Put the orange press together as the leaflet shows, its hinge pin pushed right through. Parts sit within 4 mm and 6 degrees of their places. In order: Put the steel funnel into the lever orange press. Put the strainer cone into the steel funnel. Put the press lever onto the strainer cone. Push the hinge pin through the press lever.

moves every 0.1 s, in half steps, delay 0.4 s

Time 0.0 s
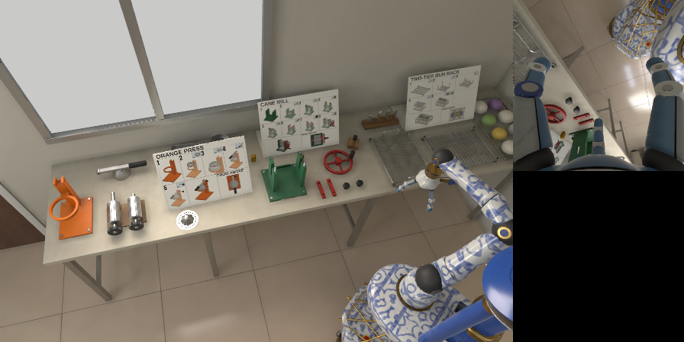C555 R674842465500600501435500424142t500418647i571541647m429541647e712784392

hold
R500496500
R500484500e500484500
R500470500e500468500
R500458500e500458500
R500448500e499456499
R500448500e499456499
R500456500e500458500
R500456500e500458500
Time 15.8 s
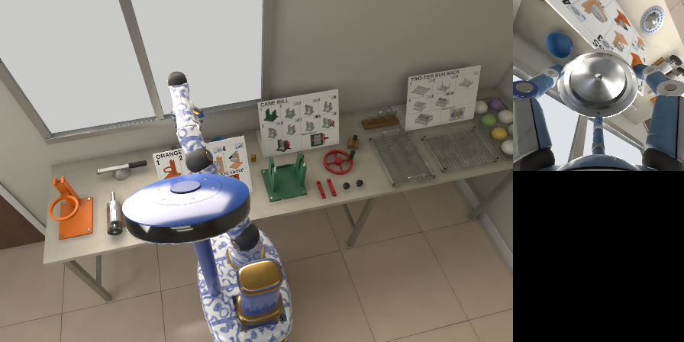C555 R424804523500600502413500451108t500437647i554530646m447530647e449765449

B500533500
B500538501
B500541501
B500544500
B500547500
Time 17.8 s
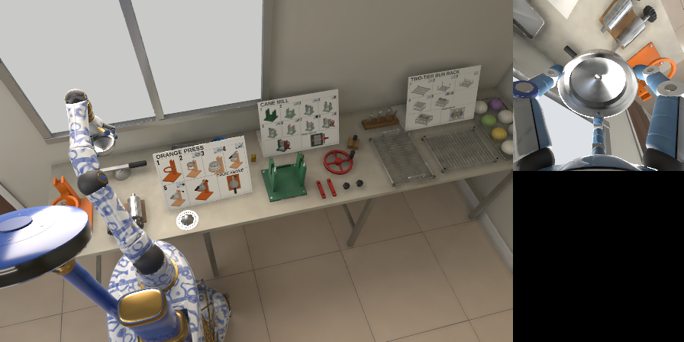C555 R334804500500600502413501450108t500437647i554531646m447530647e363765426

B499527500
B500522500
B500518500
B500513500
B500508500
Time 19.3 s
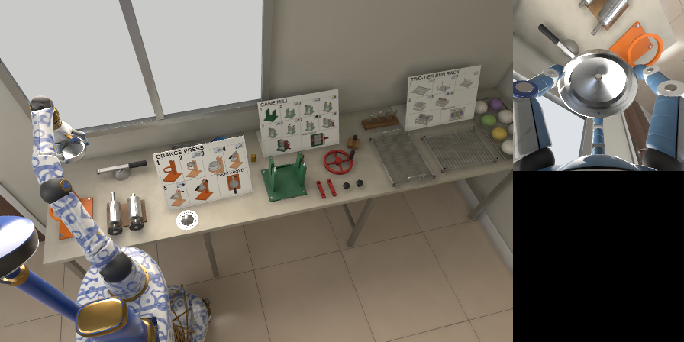C555 R307805490500600502413500451108t500437647i554531646m447530647e334764416

R447544416500512498500
R449554418500512500500e489486436
R456568427498510500500
R462580438498508500500
R470592453500506500500
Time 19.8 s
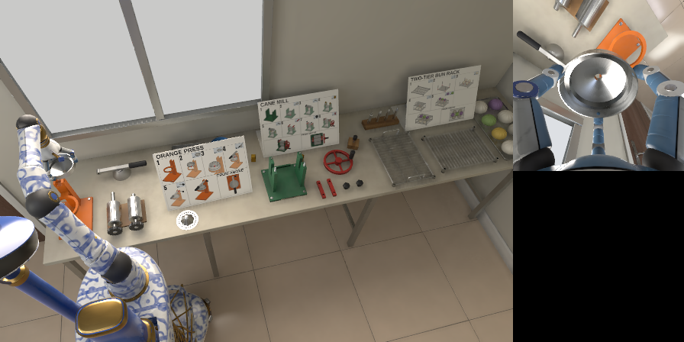C555 R295815471500600502409501459108t500437647i554531646m447530646e332757398

R479596465500504500500
R489590478e473516490
R495576491500502500500
R498554498
R502532500
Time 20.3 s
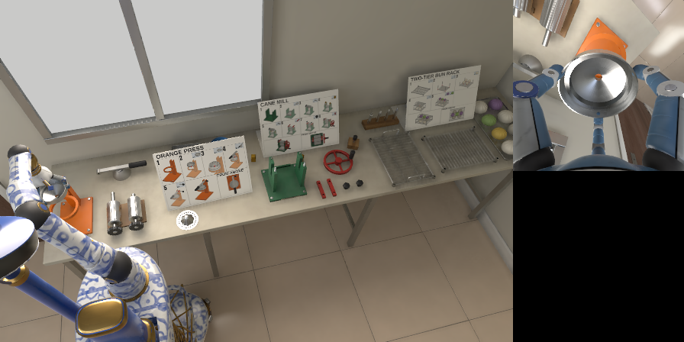C555 R286837456501600502406501466108t500437647i554531646m447530646e328757388

R500514498
R500504498
hold
hold
hold
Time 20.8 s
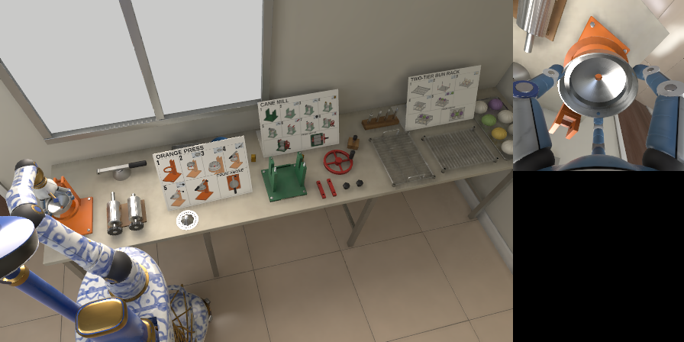C555 R285851455501600502406501467108t500437647i554531646m447530646e324760388

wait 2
R504500501
R508502501
R510504499
R508506499
R504508499
R502510500
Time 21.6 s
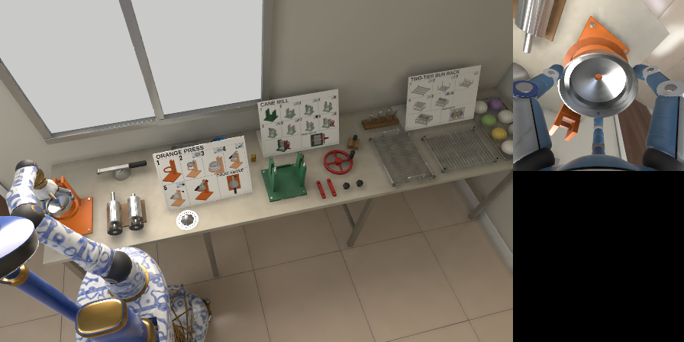C555 R286851455501600502406501467108t500437647i554531646m447530647e324760388

R504510501
R502510500
R502510500
R500512500
R500510500
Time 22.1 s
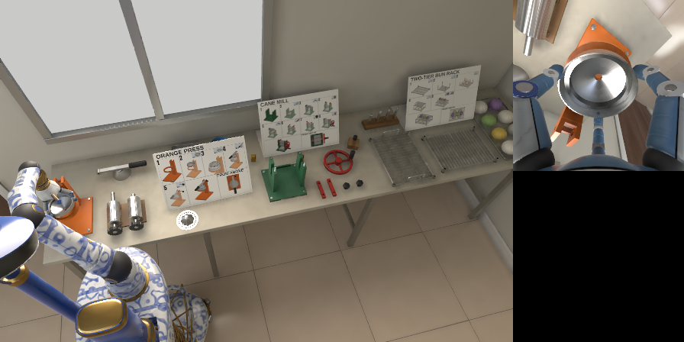C555 R287853455501600502406501467108t500437647i554531646m447530647e324760388

R500510500
R502510500
R502510500
R500506500t500515500i475489499m524488498
R500498500
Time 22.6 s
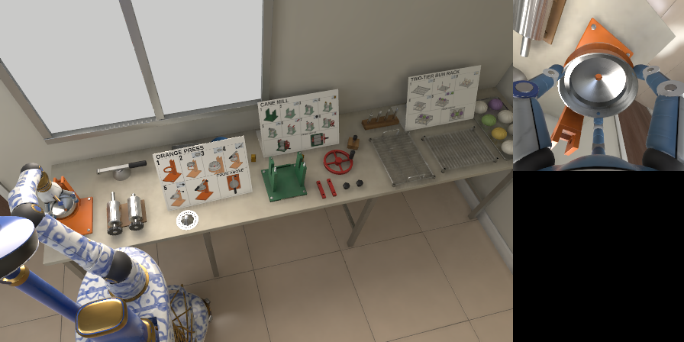C555 R287856455501600502406501467108t500437647i554531646m447530647e323761389

hold
hold
hold
hold
hold
R500500498t500513500i479491500m520490499
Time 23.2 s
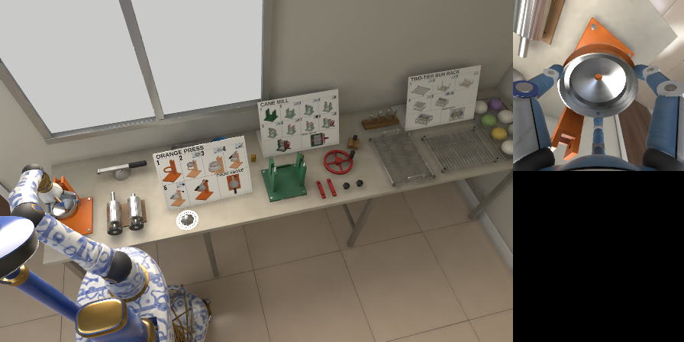C555 R288858455500600502406501467108t500437647i554531646m447530646e323761389

Rt500505501i491496501m509496501
Rt500499500i501500500m500501500
Ri501500500m499501500
Rt500498500i502501500m499501500
Rt500498500m499501500
Rt500496500i504502500m496502500
Rt500492500i508505500m492505500
Rt500492500m492505500
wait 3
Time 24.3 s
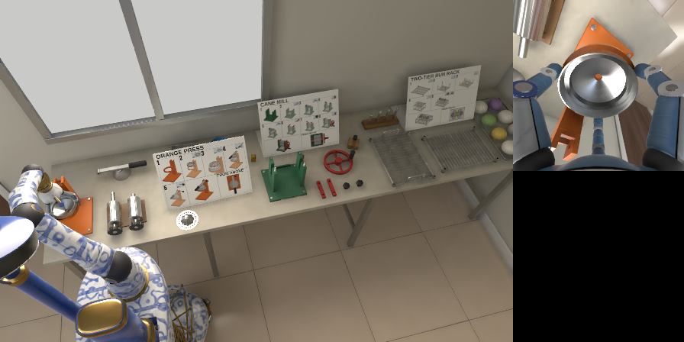C555 R288858455500600502406501467117t500433647i558533647m443532646e323761389

hold
hold
hold
hold
R500488500t500505500i496498500m504498500
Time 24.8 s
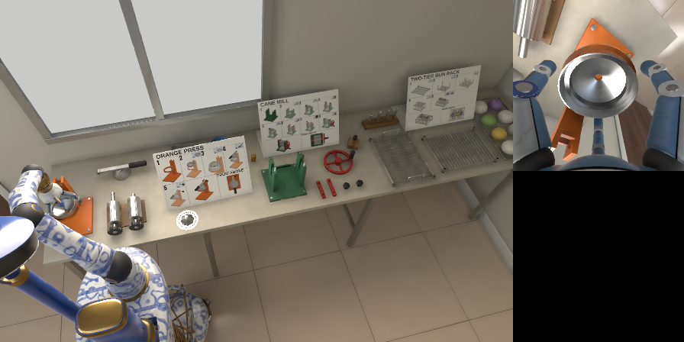C555 R288858455501600502406501467132t500426647i564537647m436537646e323761389

R500474500t500511500i491495500m509495500
R502454500t500512500i490494500m511494500
R504434501i490494500m511494500
R516416500t500505500i490494500m511494500
R532408501500504500500t500504500i489494500m511494500e542470488
R561424501498508500500t500505499i489494500m511494500e551468485
R587452502498510500500t500507499i490494500m511494500
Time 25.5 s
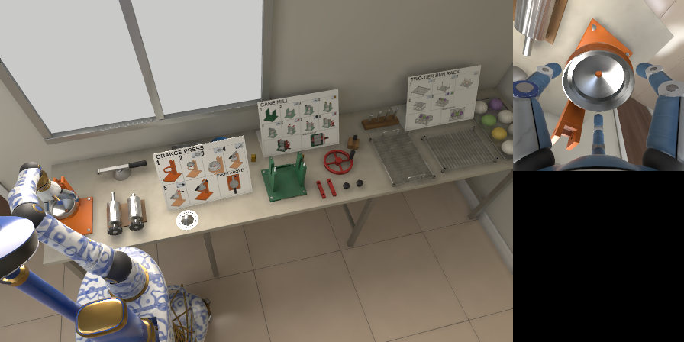C555 R288850455500600502406501467112t500436647i555532647m445532646e327758388

R601488502498510500500t500508500i490494500m510494500
R607514503498510498500t500509500i490494500m510494500
R607532501498512498500t500509500i490494500m510494500
R605538501500512498500t500510500i491495500m504497500e545484498
R603540501500510500500t500512500i496497500m504497500e538488499
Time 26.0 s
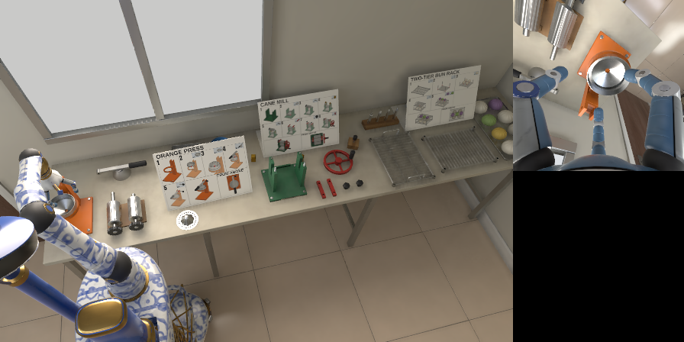C555 R303832455500600502404500472083t500445646i541524647m461523646e342749385

R601540500500510500500t500512500i497498500m503498500
R603540503498512498500t500505500m501500500
R603538503498512498500t500503499i492496498m507496498
R603540503500510498500t500502500i499500500m501500500
R603540503500510498500i497499499m503498499
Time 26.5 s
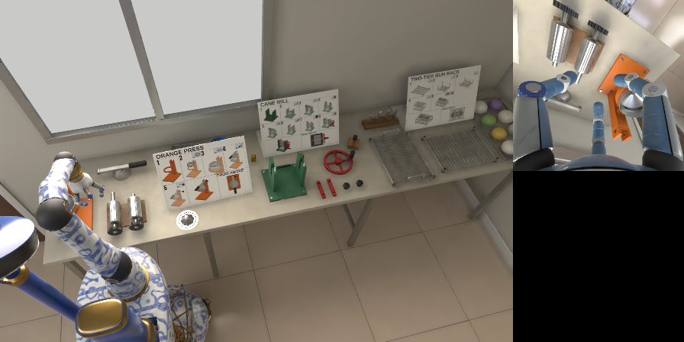C555 R328840456500600501402500481058t500458647i529517647m470517647e353745385

R601538502500512498500t500509498i492495497m508495497e495506523
R601538502500512500500t500503501i502501501m499501501e490508531
R603540503500512498500t500504499i497498499m504498499e490512541
R603540503500510498500t500498501i506503502m495503502e493514549
R600538504500510498500i504502501m496502501e496518558
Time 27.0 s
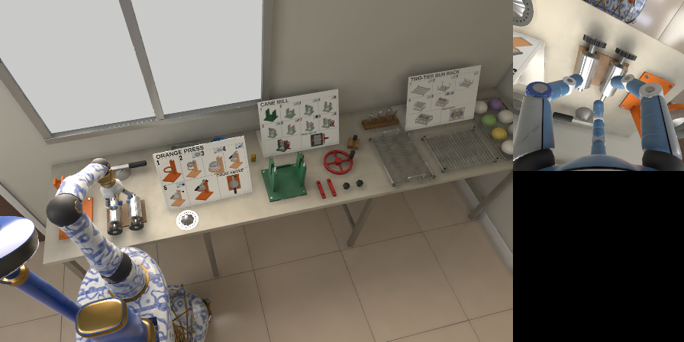C555 R359852457500600500400500492046t500466646i525515646m474515646e359744390

R600538504500512498500e505520565
R603540503500512498500e514524571
R603538503500512500500e524526572
R603538503502510498500e532530571
R596540504502510498500
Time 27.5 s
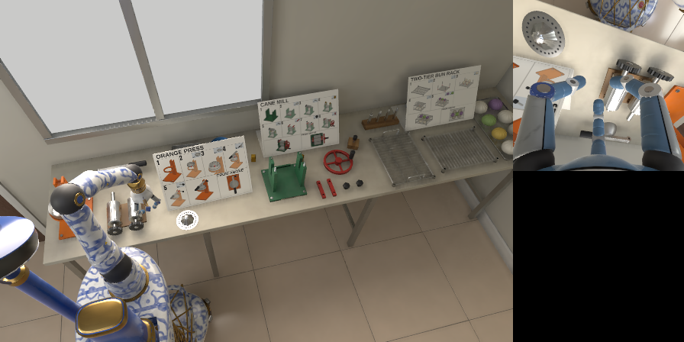C555 R386863458500600500400500503045t500469646i526515646m474515646e358749404

R578544503500508498500
R556546502500506498500
R530538500
R512528500
R502514500
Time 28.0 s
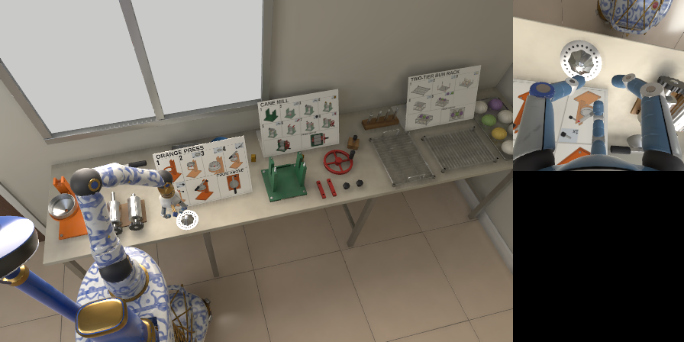C555 R413874458499600500401500513047t500469646i527515646m473516646e367757423

hold
hold
hold
R500500500
hold
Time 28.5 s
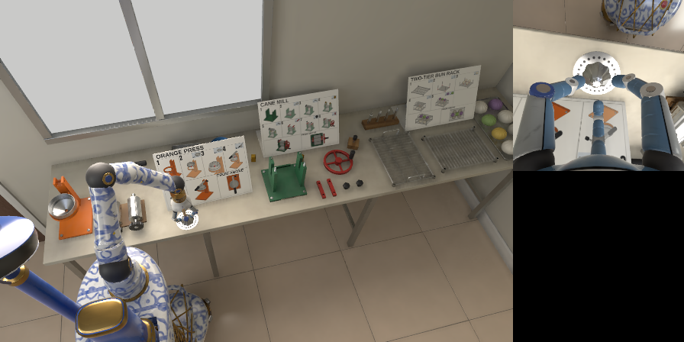C555 R419882459500600500401500514047t500469646i527515646m473516646e371761428

hold
R501506504t500504500i496498500m504498500
R501516506
R501530506t500504500i496498500m504498500
R501538506t500504500i496498500m504498500e508524525
R501534504t500504500i496498500m504498500e507522523
R500524500t500504500i496498500m504498500
R500512498t500504500i496497500m504498500
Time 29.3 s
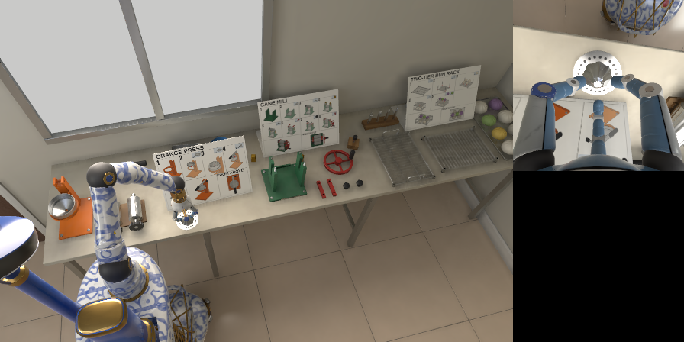C555 R419884460500600500401500514040t500472646i524514647m476514646e372763431

Rt500504500i496497500m504498500
Rt500504500i496497500m504498500
Rt500504500i496498500m504497500
Rt500504500i496498500m504497500
Rt500500501i499500500m501499500
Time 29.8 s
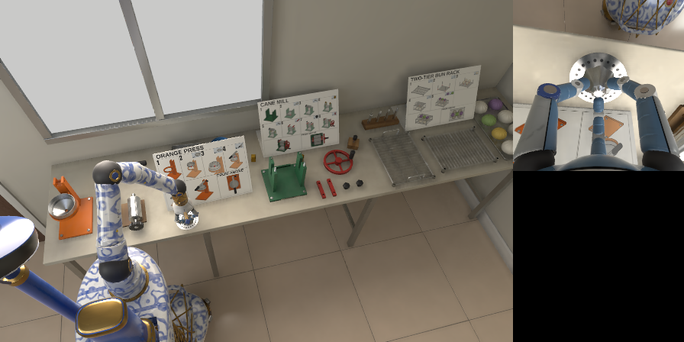C555 R419891460500600500401500514029t500478646i519511647m481511646e373766434

Rt500505498i492495496m508495496
Rt500511494i485491491m516491491
Rt500516491i480488487m521488487
Rt500513493i483491490m517490490
Rt500510496i487493493m514492493
Rt500509496
hold
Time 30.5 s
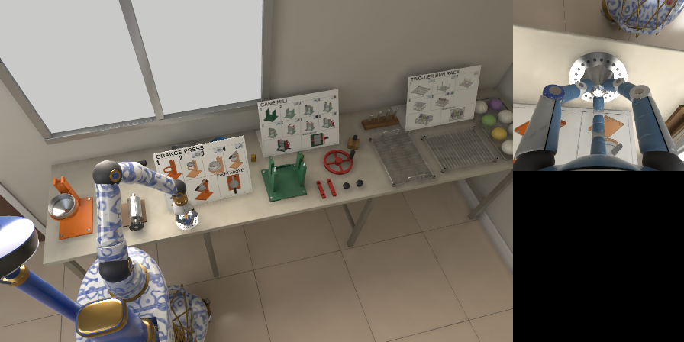C555 R419891460500600500401500514020t500482646i515508646m484509646e373766434

hold
R500488500
R500474500
R498454500
R494436499
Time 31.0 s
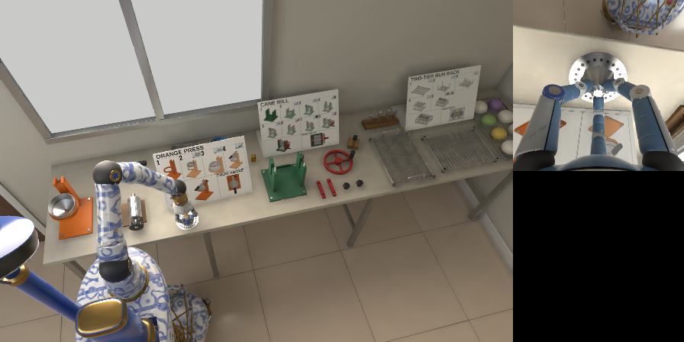C555 R419891460500600500401500514019t500482646i515508646m484509646e373766434

R482418499t500512494i485492492m516491491e469462449
R470408500500498502500t500513493i483491490m518490489e463458436
R450412499500494502500t500515493i481490489m519489488
R434422499498492500500
R418438496498490500500t500514493
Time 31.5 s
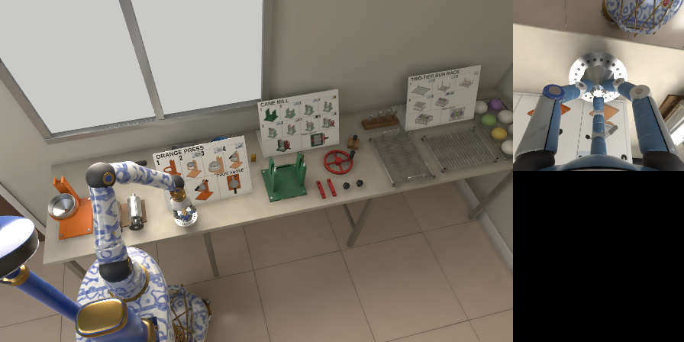C555 R417877460500600500401500514019t500482646i515508646m484509646e369759426

R406452497498490502500
R400468496498490502500e483478437
R395478497498488502500e486484445
R391482497500488500500e493486451
R393482497500488502500e498488457
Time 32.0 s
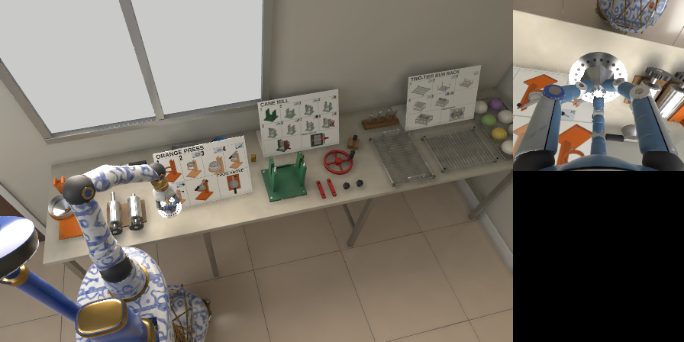C555 R399858459500600500400500507019t500483646i515508646m485509646e362748404

R393482497500488502500e499492465
R395482497500490502500e496496473
R394482495500490502500
R394482495500488502500
R395482499500488502500
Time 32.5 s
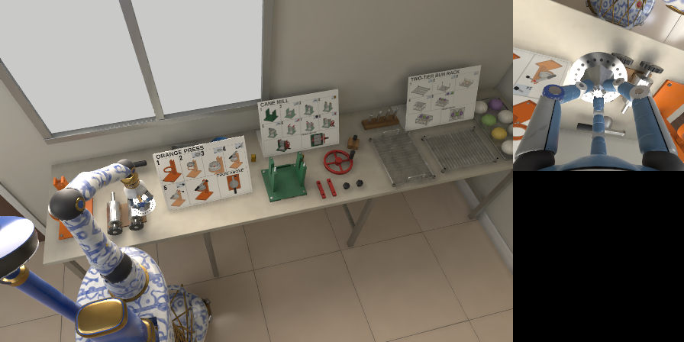C555 R370853458500600500400500497019t500483646i515508646m485509646e359744391

R395482497500488502500
R393484497500488502500e460510494
R393482497500488502500e454514495
R393482499500490502500e452516497
R395482497500490502500e454516499
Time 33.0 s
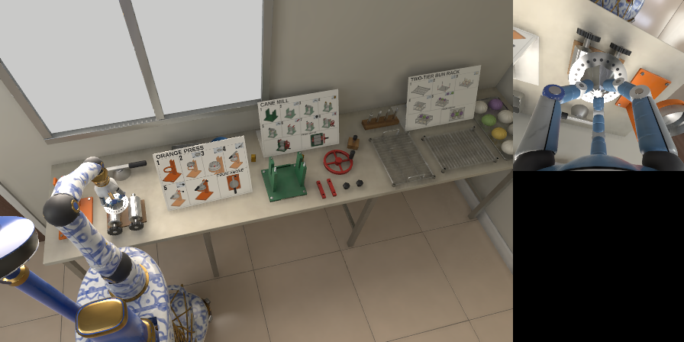C555 R342848457500600500401500486019t500483646i515508646m485509646e355745387

R395484497500488502500e452518499
R395484497500488502500e451522501
R395482499500488502500e451524503
R399486498500490502500e451526505
R417504498500492502500e455526506
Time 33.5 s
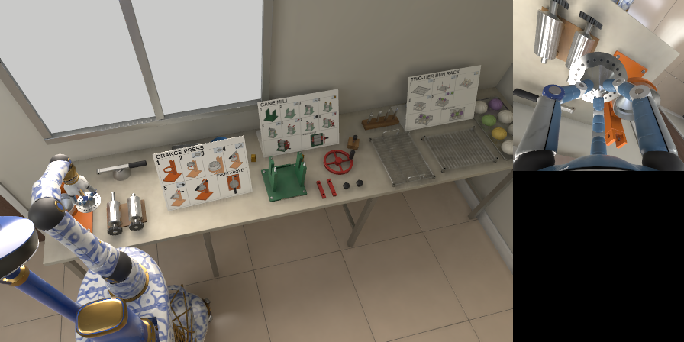C555 R313843456500600500403500476019t500483646i515508646m485509646e342749387

R439522499502494502500
R467528501
R490524501
R502514500500500502500
hold
